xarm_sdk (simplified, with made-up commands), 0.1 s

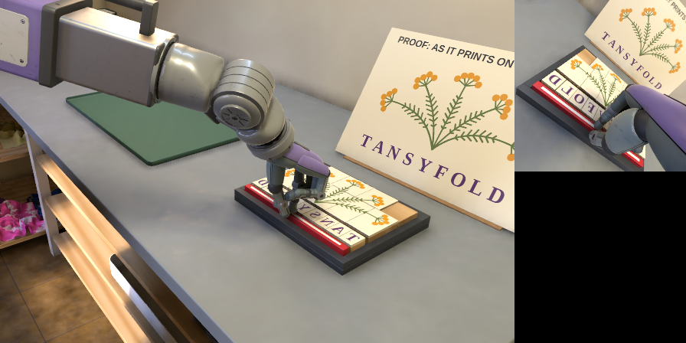R 538 -389 45, -6 0 -100, 100 1 -6, 0, tips 16 41 123, 16 58 121, 6 37 88, -9 31 78, -18 32 70. Base. Camera 99 -868 443, 55 70 -46, 79 -61 2
arm.set_servo_cartesian([538.1, -389.5, 44.7, -176.8, 0.0, 90.4])
arm.set_gripper_position(0)
arm.move_thumb(15.6, 41.0, 123.1)
arm.move_index(16.4, 58.0, 121.2)
arm.move_middle(5.8, 37.5, 87.6)
arm.move_ring(-8.5, 31.2, 78.0)
arm.move_little(-18.3, 32.3, 70.3)
base.move(0.0, 0.0, 0.0)

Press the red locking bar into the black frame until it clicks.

arm.set_servo_cartesian([535.5, -388.2, 31.1, -176.1, 0.0, 90.6])
arm.move_thumb(14.4, 44.5, 122.3)
arm.move_index(15.3, 63.6, 122.3)
arm.move_middle(5.9, 36.5, 87.0)
arm.move_ring(-8.5, 31.0, 77.4)
arm.move_little(-18.3, 32.5, 70.6)
base.move(0.0, -0.1, 0.0)
